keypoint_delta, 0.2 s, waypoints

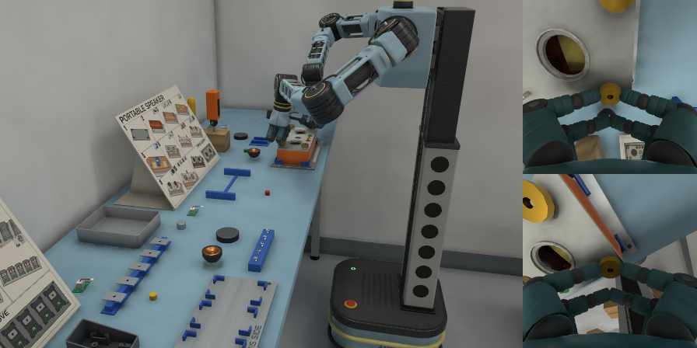R 211 533 1708, 10 99 -10, 73 0 68, 18, tips 19 -17 108, 19 18 108, -19 5 107, -19 -6 107. L 49 533 1534, -13 99 5, -33 0 -95, 18, tips 19 17 108, 19 -17 108, -19 -5 107, -19 5 107. Base. Camera 597, 0 39 92, 100 1 0

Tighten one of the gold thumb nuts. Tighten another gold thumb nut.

R496499499482501518474501466t500506497i500489494m500492494r500508494 L502500502509499542524499493t500493496i500510494m500508494r500493493 B500499500
